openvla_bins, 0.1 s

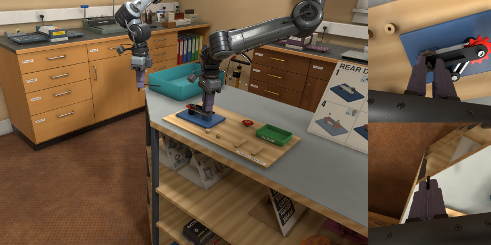R -179 -157 1204, -5 89 45, 17 -44 88, 4. L 92 -62 1153, -4 89 45, -40 -43 81, 16. Base. Camera 1409, 4 -89 -46

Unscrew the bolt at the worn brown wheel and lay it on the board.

128 128 128 128 128 128 0 127 128 128 126 167 148 42 128 128 128
